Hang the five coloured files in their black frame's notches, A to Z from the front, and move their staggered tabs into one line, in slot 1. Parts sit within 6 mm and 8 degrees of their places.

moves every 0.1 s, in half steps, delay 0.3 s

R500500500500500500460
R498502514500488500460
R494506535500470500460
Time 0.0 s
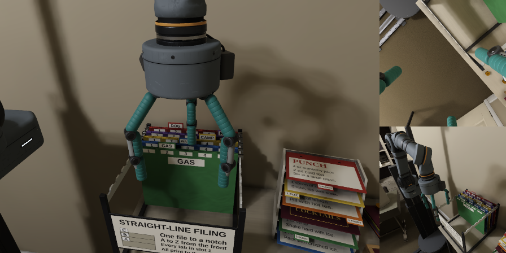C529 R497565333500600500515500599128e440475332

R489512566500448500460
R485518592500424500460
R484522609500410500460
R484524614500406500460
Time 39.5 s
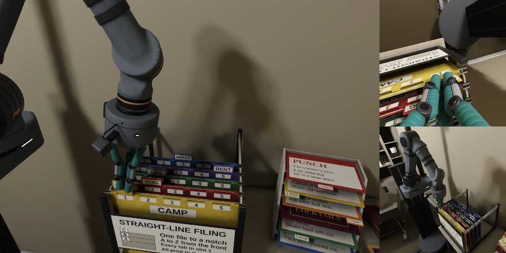C529 R461598360478597504409480464007e445477349

hold
hold
R500500500500500500514
hold
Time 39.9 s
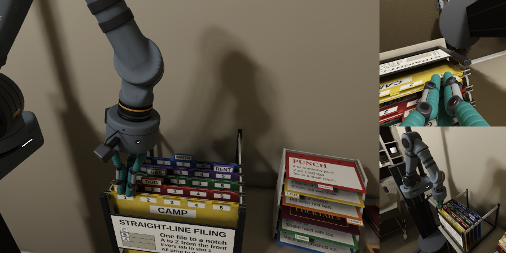C529 R461601360478597504409481464007e448479350

hold
hold
hold
hold
R500496500
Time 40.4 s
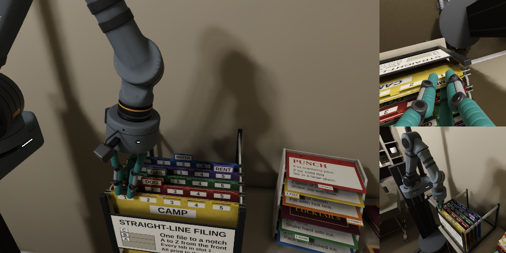C529 R461601360478597504409481464020e448479350

R500474500
R505452503
R537454515
R569472528
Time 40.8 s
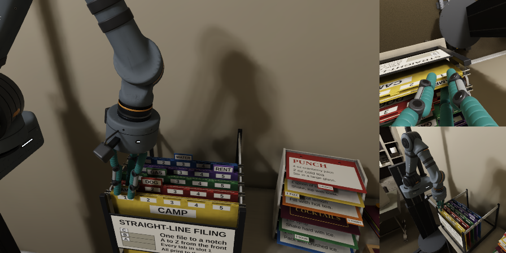C529 R461601360478597504409481464021e448478350

R574496531
R559510526
R532510513
hold
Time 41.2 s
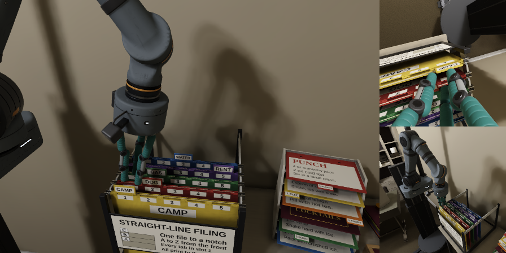C529 R468592363478598504409481464021e446477350

hold
R499514502
R501528503
R499534502500498500500
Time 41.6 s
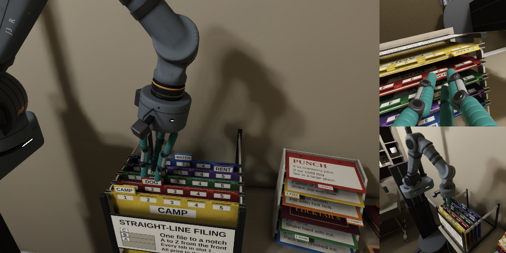C529 R476594367477597503409480464021e452481353

R500530500500498500478
R500518500
R500506500
hold
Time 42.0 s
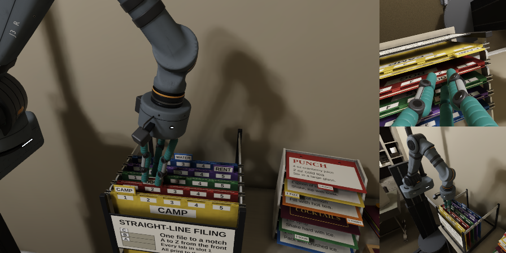C529 R476599367478597503409480464021e455483354

hold
hold
R500498500
R500480500
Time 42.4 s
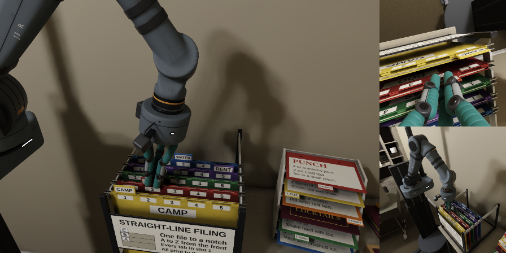C529 R476601367477597503409480463008e456484354

R493462501
R464462505
R433476510
R432498512500500500500
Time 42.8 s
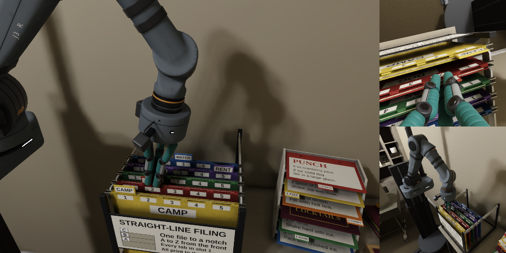C529 R476599367478597503409480463007e455483354

R452514508
R478514505
hold
hold
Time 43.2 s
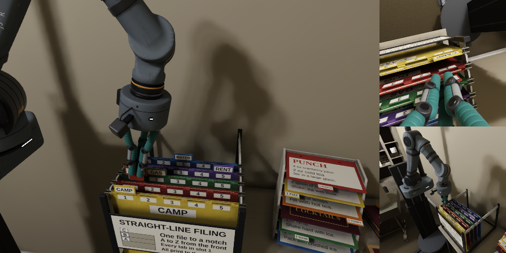C529 R465594368479598503409481463007e445477354

hold
R500506500
R500510500
R500514500
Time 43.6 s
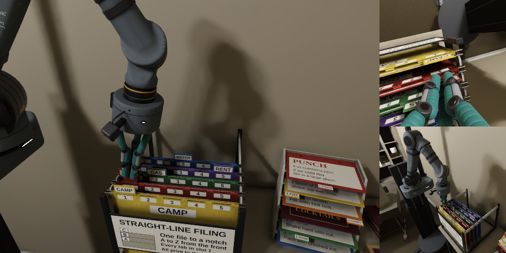C529 R463596369478597503409481463007e445477354

R498514499
R498518499
R500518500
R502512501
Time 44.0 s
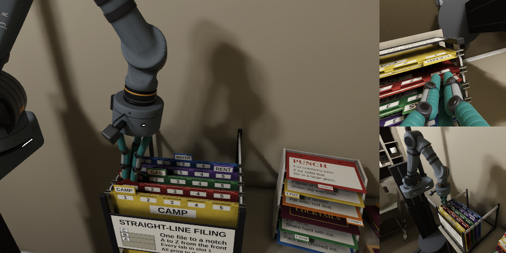C529 R463598369478597503409481463007e446478355

hold
hold
R500502500500500500514
hold
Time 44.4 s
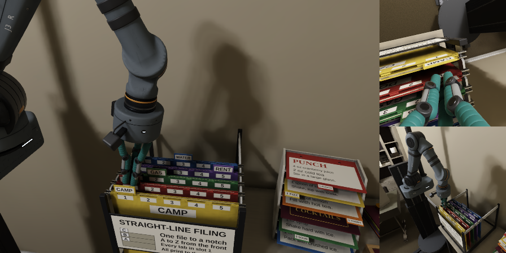C529 R462601369478597503409480464007e449479356

hold
hold
hold
hold
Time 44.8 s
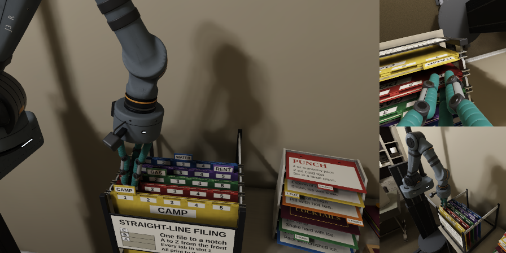C529 R462601369478597503409480464016e449479356

R501486498
R500460500
R521450508
R557462525500502500500
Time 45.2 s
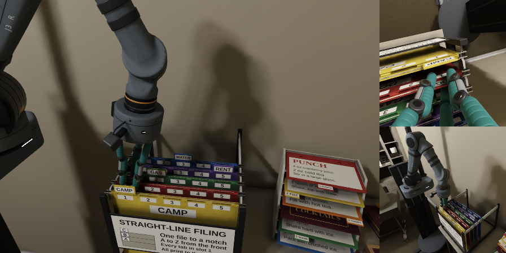C529 R462601369478597503409481464021e449479356

R578484532
R571504532
R546512520
R518506509
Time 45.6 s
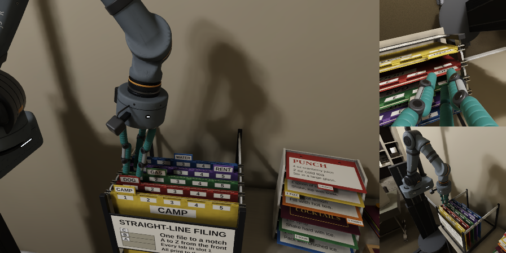C529 R467593371478598504409481464021e446477355

hold
R500500500
hold
R500508500
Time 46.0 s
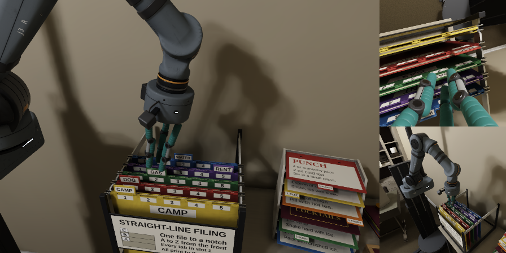C529 R478594376477597503409480464021e453482359

R497520501
R497530501500498500500
R500534500
R502528501500500500478
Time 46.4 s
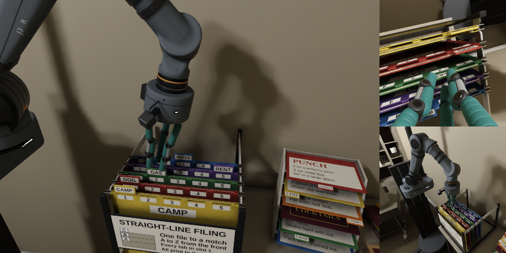C529 R478594376478597504409481464021e453482359

hold
hold
hold
hold
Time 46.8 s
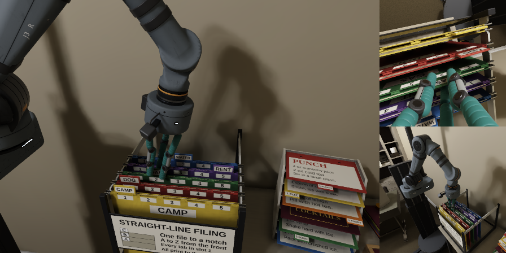C529 R478601376478597503409480464021e457485360

hold
R500488500
R500468500
R479460503
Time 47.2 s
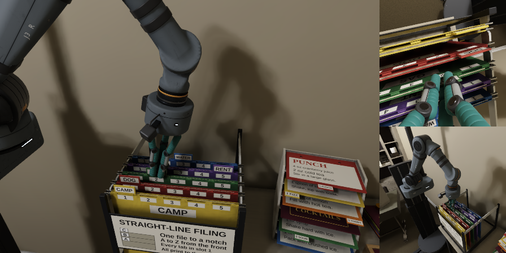C529 R478601376478597503409480464008e457485360

R445468509
R428488512
R439508511
R463516507
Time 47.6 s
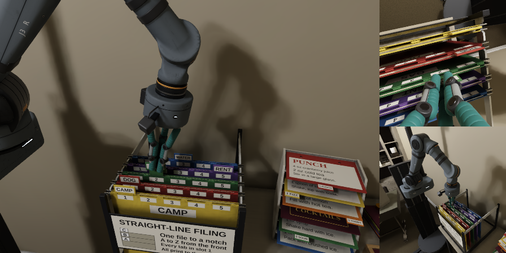C529 R476596376478597504409481464007e453482359

R488512503
hold
hold
hold
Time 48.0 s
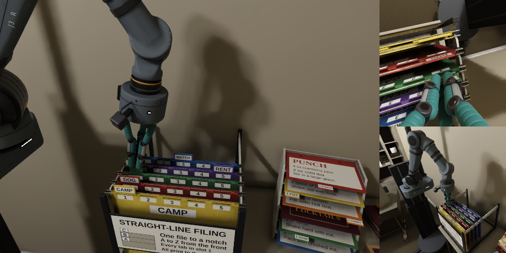C529 R464596378478598503409481464007e446478360

R500504500
R501510498
R500514500
R500514500
